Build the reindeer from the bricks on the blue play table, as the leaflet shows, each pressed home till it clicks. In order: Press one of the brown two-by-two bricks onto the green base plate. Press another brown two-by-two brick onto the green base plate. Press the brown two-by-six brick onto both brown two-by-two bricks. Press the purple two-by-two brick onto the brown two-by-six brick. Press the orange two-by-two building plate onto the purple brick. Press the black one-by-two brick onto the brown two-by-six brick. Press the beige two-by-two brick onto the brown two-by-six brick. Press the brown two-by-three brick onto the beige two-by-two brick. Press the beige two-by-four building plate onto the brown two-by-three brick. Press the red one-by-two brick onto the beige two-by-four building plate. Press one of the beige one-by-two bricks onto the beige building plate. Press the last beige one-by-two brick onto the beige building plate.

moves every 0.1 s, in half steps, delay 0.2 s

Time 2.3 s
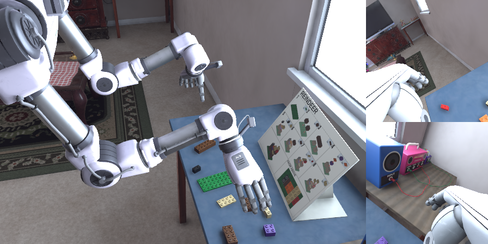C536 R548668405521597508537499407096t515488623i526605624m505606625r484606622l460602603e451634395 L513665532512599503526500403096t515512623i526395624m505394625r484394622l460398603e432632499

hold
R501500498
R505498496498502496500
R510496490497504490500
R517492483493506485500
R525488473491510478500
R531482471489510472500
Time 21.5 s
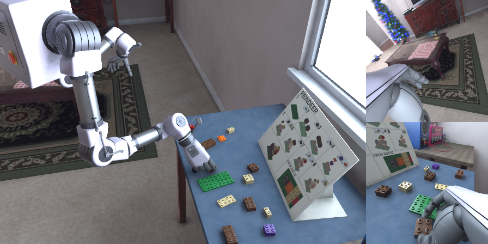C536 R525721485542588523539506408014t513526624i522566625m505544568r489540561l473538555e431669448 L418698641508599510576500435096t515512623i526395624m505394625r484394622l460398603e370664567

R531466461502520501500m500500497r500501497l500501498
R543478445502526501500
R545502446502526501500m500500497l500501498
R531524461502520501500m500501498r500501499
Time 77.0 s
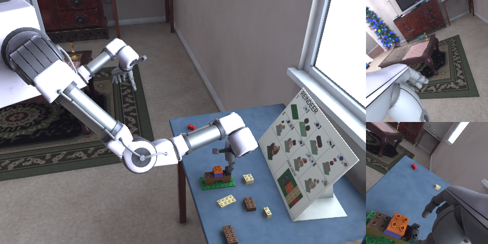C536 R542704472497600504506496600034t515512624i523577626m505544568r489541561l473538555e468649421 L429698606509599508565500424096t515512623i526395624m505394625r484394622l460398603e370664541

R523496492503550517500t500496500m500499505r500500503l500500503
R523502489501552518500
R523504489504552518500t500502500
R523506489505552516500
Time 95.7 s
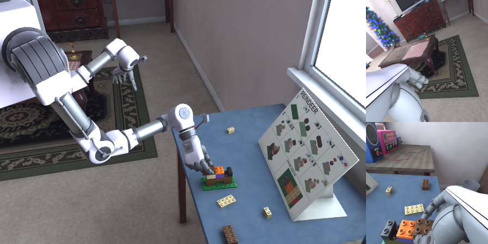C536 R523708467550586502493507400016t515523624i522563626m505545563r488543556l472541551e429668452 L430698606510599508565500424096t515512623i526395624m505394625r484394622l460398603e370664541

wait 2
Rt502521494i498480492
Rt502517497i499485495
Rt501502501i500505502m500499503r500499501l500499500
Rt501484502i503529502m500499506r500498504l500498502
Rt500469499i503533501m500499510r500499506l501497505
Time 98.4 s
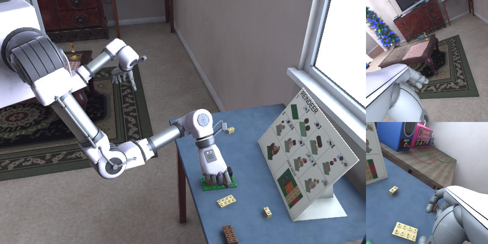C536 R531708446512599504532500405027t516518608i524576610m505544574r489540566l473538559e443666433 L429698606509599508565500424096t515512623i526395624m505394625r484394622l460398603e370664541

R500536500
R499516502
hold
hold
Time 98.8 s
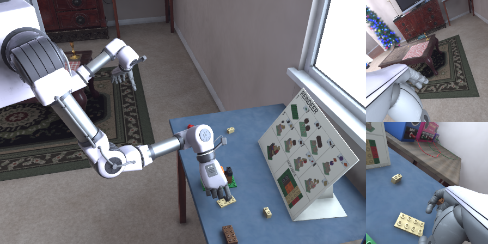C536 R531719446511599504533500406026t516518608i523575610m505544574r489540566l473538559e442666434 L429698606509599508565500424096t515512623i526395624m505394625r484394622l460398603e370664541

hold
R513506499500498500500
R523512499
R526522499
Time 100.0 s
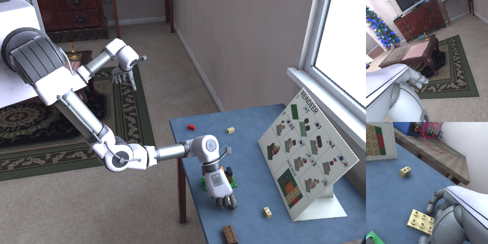C536 R536729446511599504534500406026t515518608i523575610m505544574r489540566l473538559e447664439 L429698606509599508565500424096t515512623i526395624m505394625r484394622l460398603e370664541

Rt500502500i500498500
Rt500506500i500495500
hold
Ri500495500
R500500500i500495500
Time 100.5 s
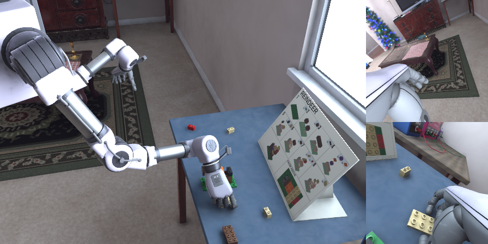C536 R536729446511599504534500406021t515522608i523571609m505544574r489540566l473538559e447664439 L429698606509599508565500424096t515512623i526395624m505394625r484394622l460398603e370664541

Ri500495500
Rt500502500i500495500
Rt500499500i500499500
Rt500502499i500498498m500500497r500500498l500500498
Ri500498498r500500497
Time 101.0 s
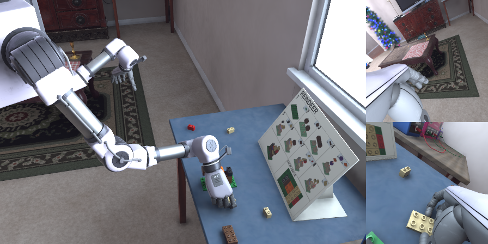C536 R536729445511599504534500406017t515523608i523566610m505544574r489540565l473538559e447664439 L429698606509599508565500424096t515512623i526395624m505394625r484394622l460398603e370664541

Rt501505499i500496499m500500497l500500497
Rm500500497r500500497
R500498500i500496499m500500497r500500497l500500498
R500498500m500500497l500500498
R500496500i500496498m500500497r500500497l500500498
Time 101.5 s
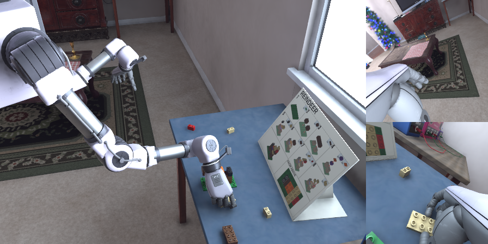C536 R536729446512599504534500406015t516525608i523566609m505544570r489541561l473538556e447664439 L429698606509599508565500424096t515512623i526395624m505394625r484394622l460398603e370664541

R500494500
R500494500t500503499m500500497r500501498l500501498
R500488500
R500482500
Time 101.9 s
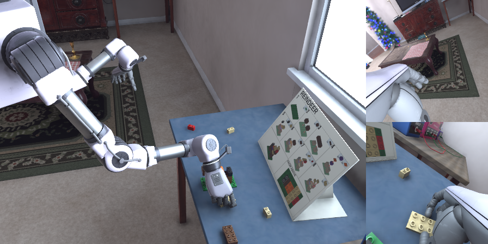C536 R536728446511599504534500406015t516525608i523565609m505544567r488541558l473538554e447664438 L429698606509599508565500424096t515512623i526395624m505394625r484394622l460398603e370664541

R500472500
R499462502500496500500i500496499m500501499r500501499l500501499
R496446509500484500500
R490434517500472500500
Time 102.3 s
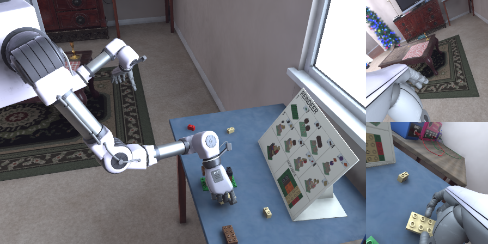C536 R536722446512599504535500406015t515525608i523565609m505544565r488542558l473539553e446664436 L429698606509599508565500424096t515512623i526395624m505394625r484394622l460398603e370664541

R485434524501460498500
R483444527501454498500
R481454529501450498500
R483462530501448498500
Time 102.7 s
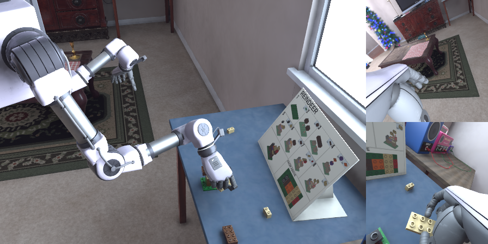C536 R533709450511599508559500419015t515525608i523565610m505545564r488542557l472539552e440667430 L429698606509599508565500424096t515512623i526395624m505394625r484394622l460398603e370664541

R484470528501450498500
R483474530501448498500
R482480531503448500500
R484486533503448500500
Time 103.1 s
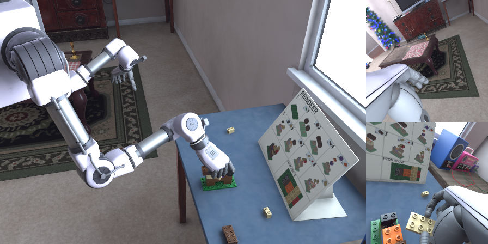C536 R529701457508599512585499447015t515525608i523565610m505545564r488542557l472539552e434668424 L429698606509599508565500424096t515512623i526395624m505394625r484394622l460398603e370664541

R485492531503450500500
R484498528503450500500
R487508525503456500500
R489520519502466501500
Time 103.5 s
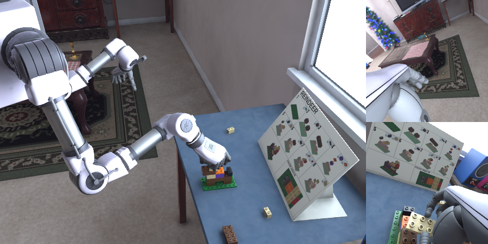C536 R525699464503599515598499483015t515525608i523565610m505545564r488542557l472539552e431668418 L429698606509599508565500424096t515512623i526395624m505394625r484394622l460398603e370664541

R493526512500480500500
R495528506500490500500
R496518502
R500506500
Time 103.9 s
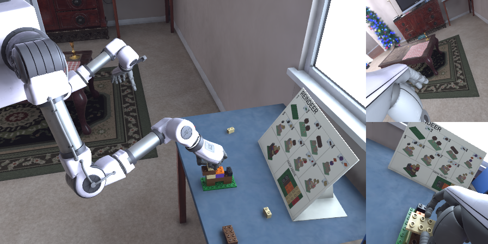C536 R524704467501599516600499500015t515525608i523565610m505545564r488542557l472539552e429668417 L429698606509599508565500424096t515512623i526395624m505394625r484394622l460398603e370664541

hold
hold
hold
hold
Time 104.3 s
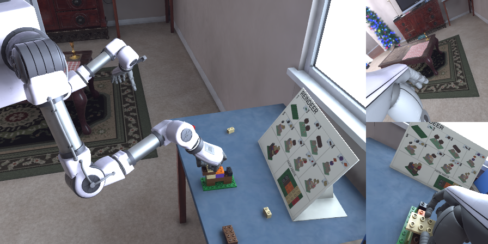C536 R524705467500599516600500500015t515525608i523565610m505545564r488542557l472539552e429668417 L429698606509599508565500424096t515512623i526395624m505394625r484394622l460398603e370664541

R504502495510502507500
R509504492518502513500
R507502490517502515500
R504502495517500515500
R501506498518500513500
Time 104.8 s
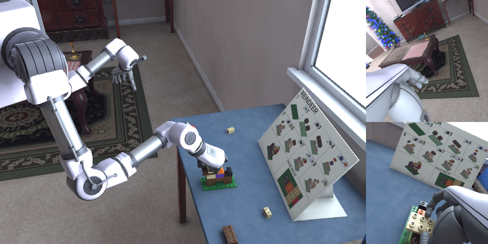C536 R524706466492596526600508499015t515525608i523565610m505545564r488542557l472539552e433666411 L429698605510599508565500424096t515512623i526395624m505394625r484394622l460398603e370664541

R502506497519500511500
R500504497512500507500
R496502499
R492502504501502496500
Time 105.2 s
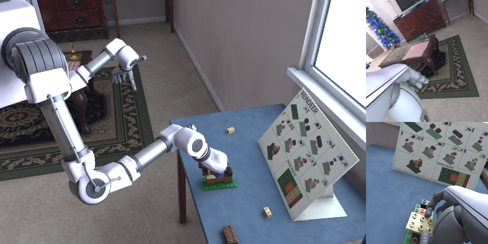C536 R524706466486592536599515501015t515525608i523565610m505545564r488542557l472539552e436663405 L429698606509599508565500424096t515512623i526395624m505394625r484394622l460398603e370664541

R492502507498502489500
R495502506491500486500
R498502506479500485500
R499500504473500485500
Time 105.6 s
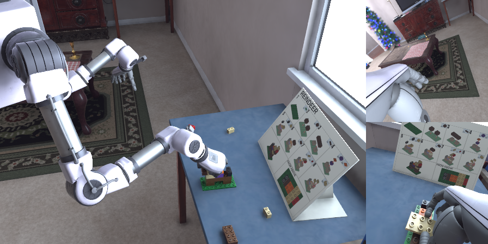C536 R523707467493595532600507500015t516525608i523565610m505545564r488542557l472539552e433664407 L429698606509599508565500424096t515512623i526395624m505394625r484394622l460398603e370664541

R499502504477500488500
R499504502485500494500
R498508499
R500512497
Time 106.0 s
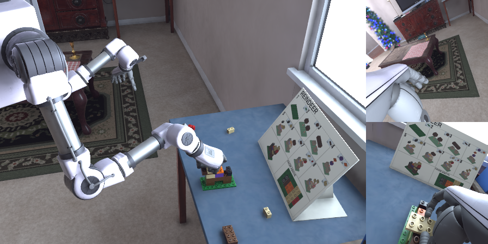C536 R524707467500598519600500499015t515525608i523565610m505545564r488542557l472539552e429668416 L429698606509599508565500424096t515512623i526395624m505394625r484394622l460398603e370664541

R498514496
hold
R497512498
hold
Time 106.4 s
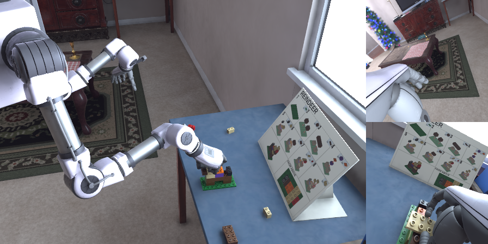C536 R524708467501598518600500499016t516525608i523566609m505545564r488542557l472539552e429668416 L429698606509599508565500424096t515512623i526395624m505394625r484394622l460398603e370664541

hold
R500508497500498500500t500501500i500498500
R501504498t500500501i500499500
R501502498499496502500t500499500i500501500
R501500498
R500492500t500498500i500502500
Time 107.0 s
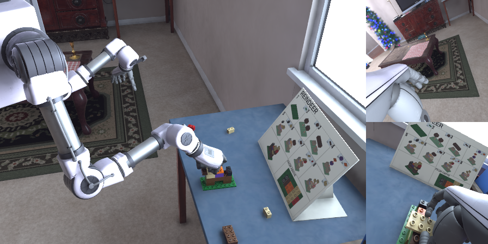C536 R524707467500598518600500500016t516525608i523566609m505545564r488542557l472539552e429668415 L429698606509599508565500424096t515512623i526395624m505394625r484394622l460398603e370665541

R500484500500502500500t500498500i500502500
R499484502498512499500t500495500i501506500m500499504r500499504l500499503
R498490503496524499500m500499507r500498506l500499505
R496494505493530500500m500499507r500498507l500498505
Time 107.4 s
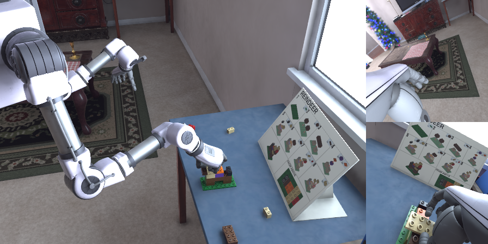C536 R524705466501598517600500498020t516522608i523569609m505544565r488542558l472539552e429668416 L429698606509599508565500424096t515512623i526395624m505394625r484394622l460398603e370664541

R496496505493528500500i500502500m500500506r500499505l500499504
R498496503494518501500l500499503
Rr500500502l500500502
Rm500500501
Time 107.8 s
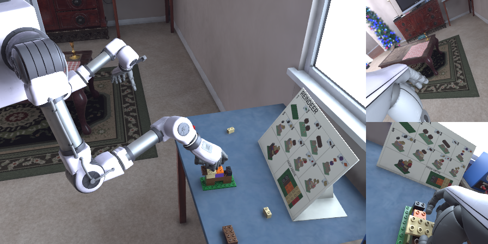C536 R523704467503599513598499480025t516519608i523573609m505543573r489540565l473538558e427669425 L429698606509599508565500424096t515512623i526395624m505394625r484394622l460398603e370664541

hold
Rt500503500i500499500
Rt500506500i500495500
hold
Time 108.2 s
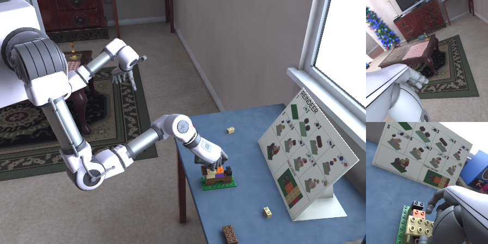C536 R523704467503599512598499479024t516519608i523573609m505544574r489540566l473538559e427670425 L429698606509599508565500424096t515512623i526395624m505394625r484394622l460398603e370664541

Ri500495500
Ri500495500
Ri500495500
Rt500501500i500495500
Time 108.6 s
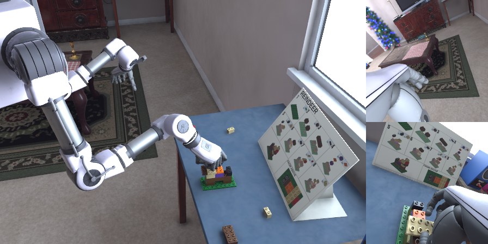C536 R523704467503599512598499479016t516525608i523567609m505544574r489540566l473538559e427670425 L429698606509599508565500424096t515512623i526395624m505394625r484394622l460398603e370664541

Rt500502500i500495500
Rt500503500i500495500
Rt500504500i500495500
Rt500504500i500495500
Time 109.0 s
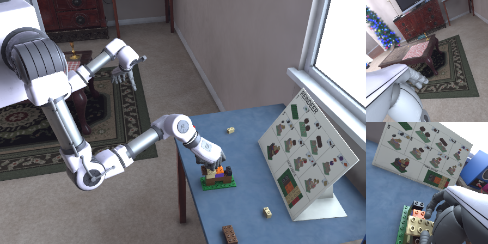C536 R523704467503599512598499479011t516527608i522561609m505544574r489540566l473538559e427670425 L429698606509599508565500424096t515512623i526395624m505394625r484394622l460398603e370664541

Rt500504500i500496500
Rt500504500
Rt500504500
Rt500504500
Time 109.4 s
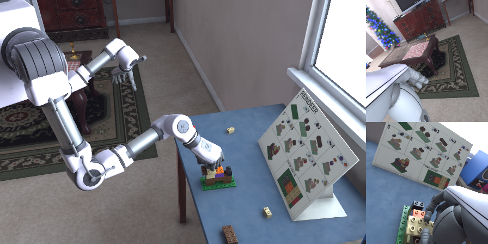C536 R523704467503599512598499479004t516531608i522556609m505544574r489540566l473538559e427670425 L429698606509599508565500424096t515512623i526395624m505394625r484394622l460398603e370664541

Rt500504500
Rt500501500
Rt500502499i500497499m500500499r500500499
R500502500t500501500i500499500m500500501r500499500
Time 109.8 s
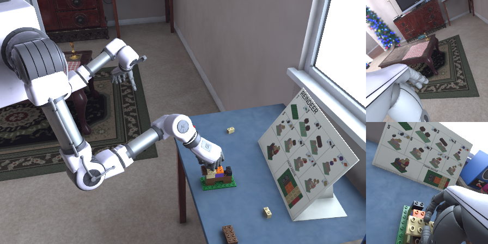C536 R523704467503599512598499479000t516535608i522555609m505544574r489540566l473538559e427670425 L429698606509599508565500424096t515512623i526395624m505394625r484394622l460398603e370664541

R500506500m500500501r500499500
R498512499t500503499i500498499m500500499r500500499l500500499
R498516499t499501500i500501500m500500499r500501500l500500501
R497516500m500500499
R496516499i500502501m500500501r500500501l500500501
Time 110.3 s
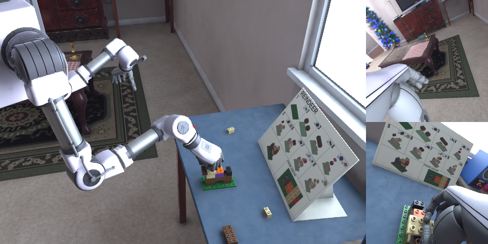C536 R523706467503599512598499479000t516538607i521553608m505544573r489540565l473538559e427670425 L429698606509599508565500424096t515512623i526395624m505394625r484394622l460398603e370664541

R494518498
R492520497t500498502
R492524497t500500501i500499500m500500499r500500499l500500499
Rt500502500i500497499m500500497r500500497l500500497
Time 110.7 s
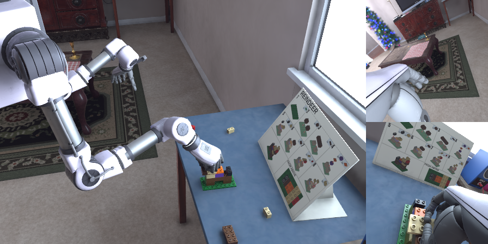C536 R523707467504599513598499479000t516538606i522554608m505544574r489540566l473538560e426670425 L429698606510599508565500424096t515512623i526395624m505394625r484394622l460398603e370664541

Rt500502501
Rm500500497r500500497
Rm500500497r500500497l500500498
hold
